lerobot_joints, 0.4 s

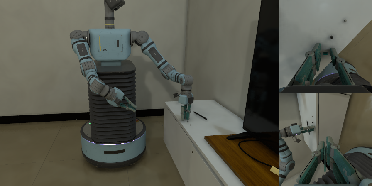R joints 50 -16 34 -137 89 0, 451 108 559, -22 78 -59, 6 -59 -80, 4. L joints 14 37 77 36 -94 30, 360 435 447, 0 0 -100, 61 -79 0, 25. Torso joints 37. Camera 1545 0 963, -95 12 -28, 13 99 0
{"right_j1.pos": 49.6, "right_j2.pos": -16.1, "right_j3.pos": 34.3, "right_j4.pos": -136.6, "right_j5.pos": 88.9, "right_j6.pos": 0.3, "right_grip.pos": 4, "left_j1.pos": 14.3, "left_j2.pos": 36.8, "left_j3.pos": 77.2, "left_j4.pos": 35.6, "left_j5.pos": -94.0, "left_j6.pos": 29.7, "left_grip.pos": 21, "t1.pos": 36.6}

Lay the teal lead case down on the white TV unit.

{"right_j1.pos": 49.6, "right_j2.pos": -16.1, "right_j3.pos": 34.3, "right_j4.pos": -136.6, "right_j5.pos": 88.9, "right_j6.pos": 0.3, "right_grip.pos": 0, "left_j1.pos": 13.6, "left_j2.pos": 39.6, "left_j3.pos": 89.0, "left_j4.pos": 42.8, "left_j5.pos": -101.4, "left_j6.pos": 35.3, "left_grip.pos": 21, "t1.pos": 36.7}
